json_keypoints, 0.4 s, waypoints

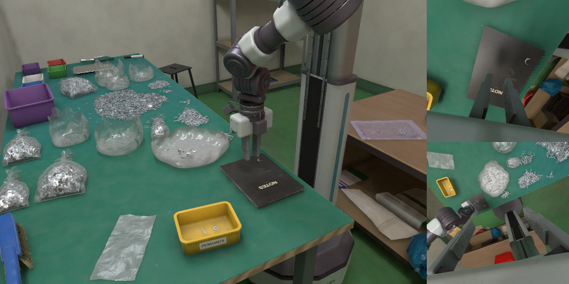R 376 12 1273, 1 0 -100, -18 -98 0, 104. L 367 227 817, 1 0 -100, -99 -10 -1, 23. Camera 781 885 1303, -36 -79 -49, -90 44 -5
{"right": {"points": [375.0, 12.0, 1393.3, 386.5, 73.2, 1273.4, 364.7, -48.9, 1273.1]}, "left": {"points": [366.4, 226.8, 936.5, 345.9, 224.8, 816.4, 388.7, 229.1, 816.7]}}

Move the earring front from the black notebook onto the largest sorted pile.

{"right": {"points": [377.3, 12.1, 1399.5, 388.5, 72.9, 1279.3, 366.0, -49.0, 1279.6]}, "left": {"points": [309.8, 181.7, 924.5, 288.8, 179.8, 804.5, 331.6, 184.7, 804.6]}}
